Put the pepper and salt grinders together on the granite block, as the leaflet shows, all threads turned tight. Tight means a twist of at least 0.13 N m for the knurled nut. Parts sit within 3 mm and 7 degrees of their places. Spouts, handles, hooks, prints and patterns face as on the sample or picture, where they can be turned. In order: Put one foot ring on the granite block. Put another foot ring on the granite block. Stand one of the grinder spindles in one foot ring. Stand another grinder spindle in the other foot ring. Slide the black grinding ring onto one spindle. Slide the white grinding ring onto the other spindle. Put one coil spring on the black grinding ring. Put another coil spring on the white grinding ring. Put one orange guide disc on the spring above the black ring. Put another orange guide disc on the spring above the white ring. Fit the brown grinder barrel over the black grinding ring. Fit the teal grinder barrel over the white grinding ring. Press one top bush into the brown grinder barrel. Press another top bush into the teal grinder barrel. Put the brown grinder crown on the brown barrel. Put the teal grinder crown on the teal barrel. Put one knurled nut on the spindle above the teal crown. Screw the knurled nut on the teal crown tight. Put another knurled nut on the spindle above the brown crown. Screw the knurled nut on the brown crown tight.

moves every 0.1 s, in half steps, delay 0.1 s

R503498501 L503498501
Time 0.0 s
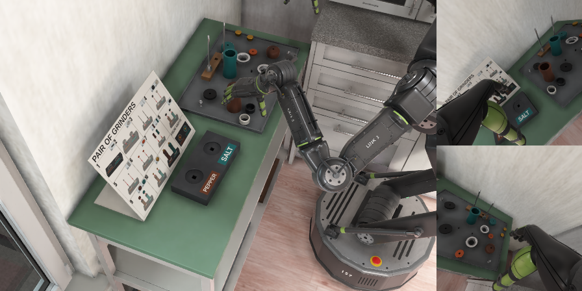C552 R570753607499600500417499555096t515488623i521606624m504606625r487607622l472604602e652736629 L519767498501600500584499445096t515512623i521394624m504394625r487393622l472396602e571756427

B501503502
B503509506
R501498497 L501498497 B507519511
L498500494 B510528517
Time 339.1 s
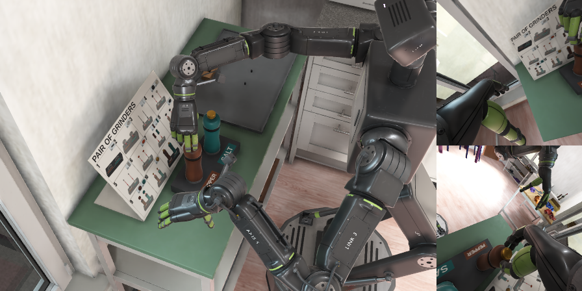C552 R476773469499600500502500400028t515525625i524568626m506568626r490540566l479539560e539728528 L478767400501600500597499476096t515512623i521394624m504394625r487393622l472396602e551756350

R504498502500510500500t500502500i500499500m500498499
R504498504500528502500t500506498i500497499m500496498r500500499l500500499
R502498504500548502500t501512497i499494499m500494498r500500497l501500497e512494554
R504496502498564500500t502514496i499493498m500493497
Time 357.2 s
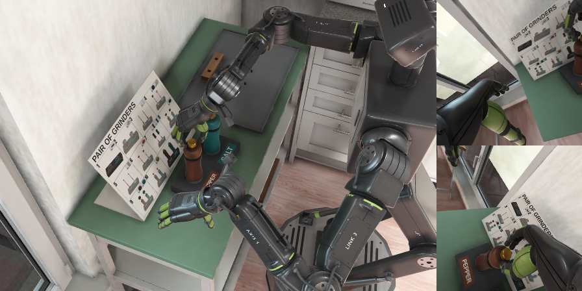C552 R477772469499600503404500472033t514523624i524571625m507571625r490541562l478540556e542723540 L478767400501600500597499476096t515512623i521394624m504394625r487393622l472396602e551756350

R502498502498420500500r500500502l500500502
R502498502498420498500r500500502
R500498502500420498500r500500502
R502500502500418500500e484518453
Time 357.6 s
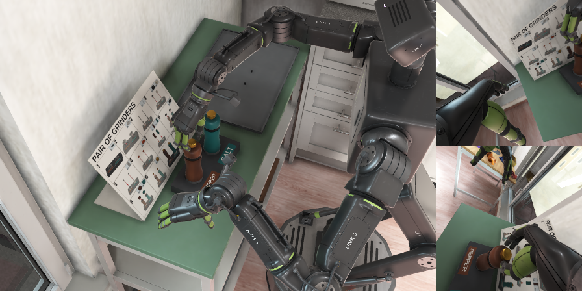C552 R477772469499600502438500421033t514523624i524571625m507571625r490541565l478540559e543727543 L478767400501600500597499476096t515512623i521394624m504394625r487393622l472396602e551756350

R504500500500416500500l501499501
R502498500498430500500
R504502500498452500500e488494440
R504502502500474502500
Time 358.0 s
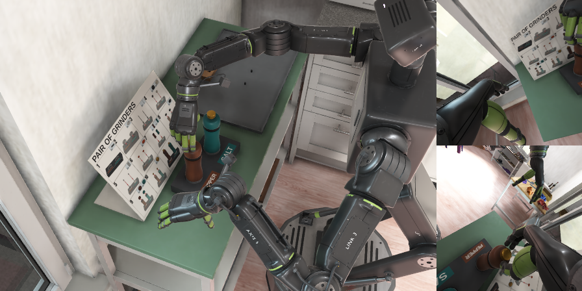C552 R476773469499600501492500400033t514523624i524571625m507571625r490541566l479539560e540730531 L478767400501600500597499476096t515512623i521394624m504394625r487393622l472396602e551756350

hold
hold
hold
R504496504500504500500t501504500i500495500m500496500
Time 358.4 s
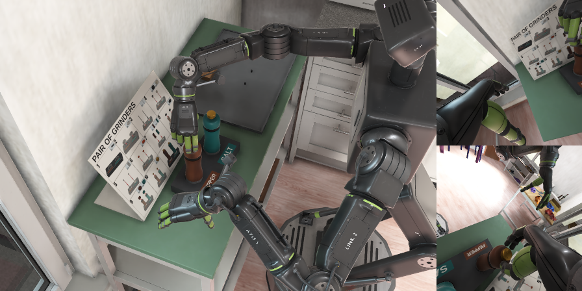C552 R476773469498600500503500400033t514523624i524571625m507571625r490541566l479539560e539729528 L478767400501600500597499476096t515512623i521394624m504394625r487393622l472396602e551756350

R504496504500506500500
R502498502500506500500i500495500m500495500
R502498502500508500500t500503500i500496500m500495500
R504498502500528500500
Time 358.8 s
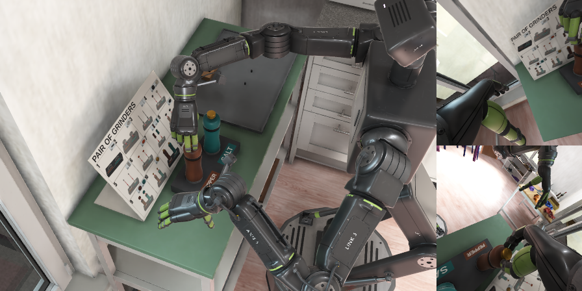C552 R476773469498600500500500400025t515526624i524566625m506567625r490541566l479539560e540729529 L478767400501600500597499476096t515512623i521394624m504394625r487393622l472396602e551756350

R504498504500548502500t500503500
R504498504500564502500i499497499l500500499e514482560
R504498502500574502500t501509498i499495498m500496498r500500497l500500498
R504498502500578500500t502513496i499493498m499494497l501500497
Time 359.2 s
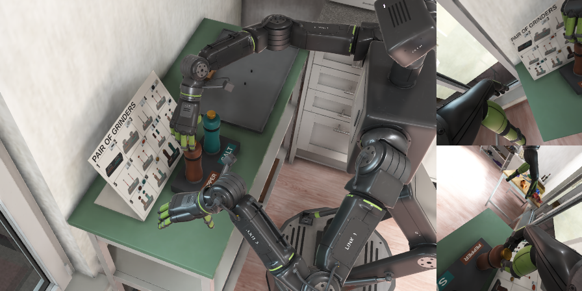C552 R476773469498600501468501405022t515527624i524564626m507564625r490541566l479539560e542727539 L478767400501600500597499476096t515512623i521394624m504394625r487393622l472396602e551756350

R504496500498578500500r500500497
R504498498498578500500t502513497i499492498m500493498r500500497l501501497e502488504
R502496500500582502500r500500497e493516486
R502496500500590502500r500500497l500500498
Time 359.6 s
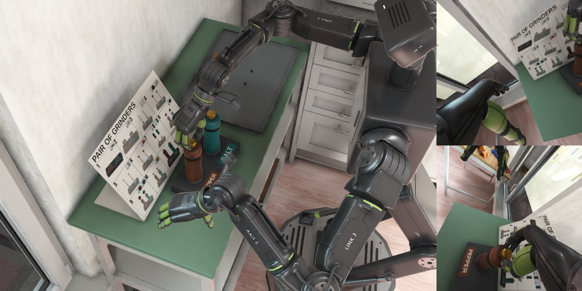C552 R477773469498600502421500439019t515529624i524563625m506563625r490540562l479539556e543721544 L478767400501600500597499476096t515512623i521394624m504394625r487393622l472396602e551756350

R502496500498594502500r500500497l500500498
R502496500500596502500t502511497i498494499m499495498l500500498
R502496500500596502500t502510497r500501497l500501498
R502496500500596502500t502509498i499495499e485512411
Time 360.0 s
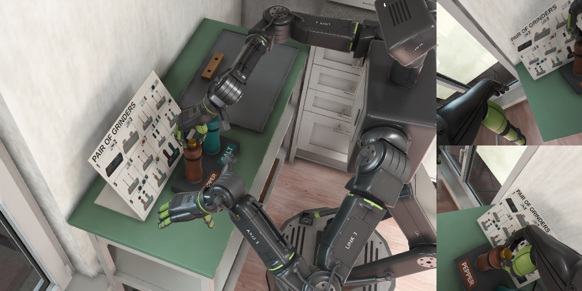C552 R477773469499600502400499503019t515529624i524563625m506563625r490540559l479540553e541721535 L478767400501600500597499476096t515512623i521394624m504394625r487393622l472396602e551756350

R504496500500592500500t501508498m500496498l500501499
R504496500500586498500t501507498i499495498r499501499l500501499
R504496502500568500500m500497499e499496418
R506496502500546500500t501507499i499496499r499502499
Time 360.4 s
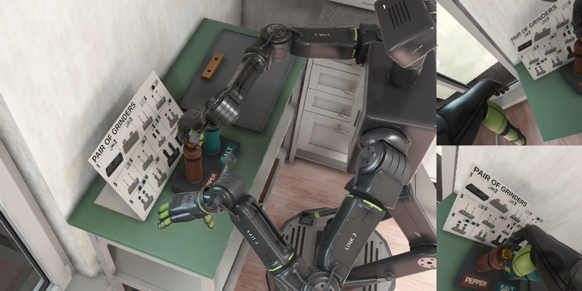C552 R477773468499600501425499566020t515528624i524563626m506563625r490541557l479541551e538723517 L478767400501600500597499476096t515512623i521394624m504394625r487393622l472396602e550756350

R504496502500522500500t501510498i499495499m500496499
Rt502513497i499493498m500495498
R504496502t502511497
Rt501509497i499494498
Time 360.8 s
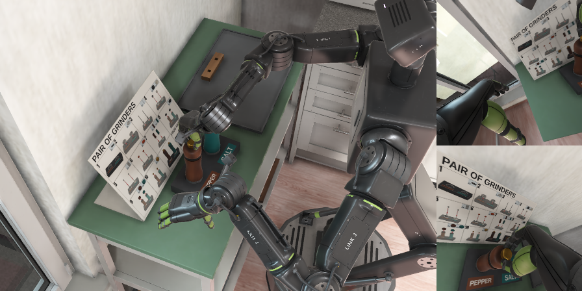C552 R477773468500600501440499580020t515529624i524563626m506563625r490543556l478541551e539723510 L478767400501600500597499476096t515512623i521394624m504394625r487393622l472396602e551756350

Rt501506499i499496499m500497499
R504496502t500502500i500499500m500499500
R504496504500492500500t500499500i500501500m500501500
R502496504500472500500t500497500i500503500m500503500
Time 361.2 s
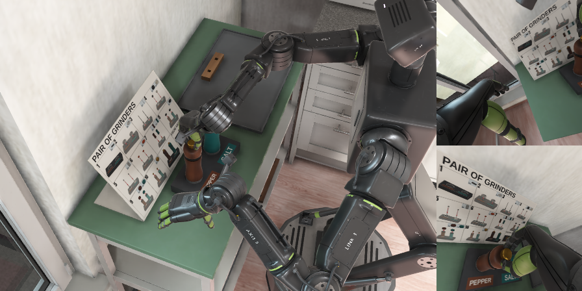C552 R477773468500600501439499579021t515527624i524564626m506564626r490543556l478541551e539723510 L478767400501600500597499476096t515512623i521394624m504394625r487393622l472396602e551756350

R502494504500450500500t500496500i500505500m500505500
R502494504500428500500t500495500i500507500m500506500r500498503l500500503
R504496504500414498500t500498500i500504500r501497504l500499503e505490580
R504496504500406498500r500500505l501498506
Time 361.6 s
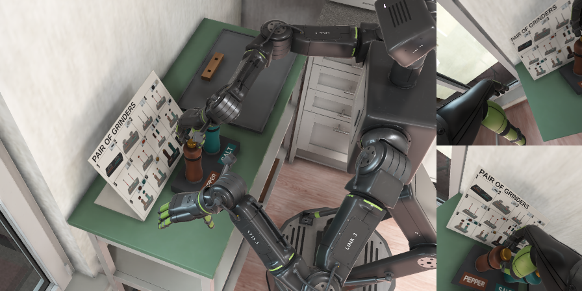C552 R477772469499600502411499546032t515523624i524570626m506569625r490542558l478541553e539722521 L478767400501600500597499476096t515512623i521394624m504394625r487393622l472396602e551756350

R502498502500404498500r500499503
R502500502500404498500r500500502l500500503
R502500502498406500500r500500502l500500502e514514556
R502498502498412500500r500500502
